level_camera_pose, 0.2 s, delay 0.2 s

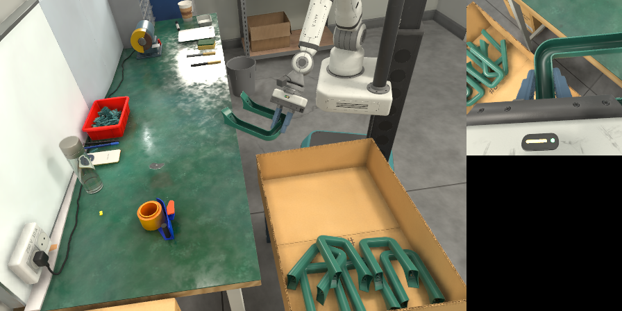R 78 728 926, -41 77 -49, -79 -4 62, 28. Camera 1143, -7 67 74, 99 11 0
R520682481459577451421496562028

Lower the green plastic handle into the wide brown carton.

R542685468455574450425499566023
